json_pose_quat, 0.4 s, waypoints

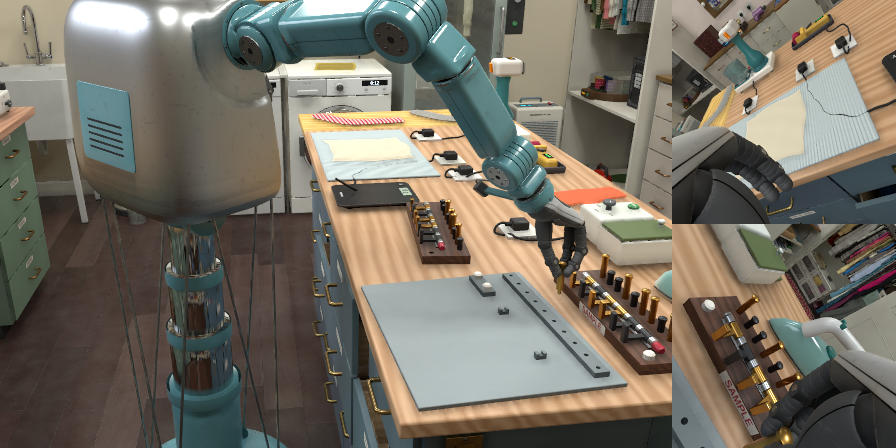R 237 -722 125, -9 -19 -98, 89 -46 1, 1, tips 15 38 124, 24 57 125, 6 52 125. L 481 320 223, 0 0 -100, -97 26 0, 60, tips 15 -9 125, 21 -84 126, 4 -85 125. Base. Camera -800 -1141 632, 69 62 -37, 67 -74 0
{"right": {"position": [0.237, -0.722, 0.125], "rotation": [0.057, 0.849, 0.518, -0.088], "gripper": 0.001, "thumb": [0.015, 0.038, 0.124], "index": [0.024, 0.057, 0.125], "middle": [0.006, 0.052, 0.125]}, "left": {"position": [0.481, 0.320, 0.223], "rotation": [0.001, -0.608, 0.794, 0.000], "gripper": 0.060, "thumb": [0.015, -0.009, 0.125], "index": [0.021, -0.084, 0.126], "middle": [0.004, -0.085, 0.125]}, "base": [0.000, 0.000, 0.000]}

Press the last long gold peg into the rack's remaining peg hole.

{"right": {"position": [0.299, -0.640, 0.130], "rotation": [0.057, 0.854, 0.511, -0.084], "gripper": 0.000, "thumb": [0.017, 0.048, 0.121], "index": [0.023, 0.049, 0.123], "middle": [0.006, 0.050, 0.124]}}
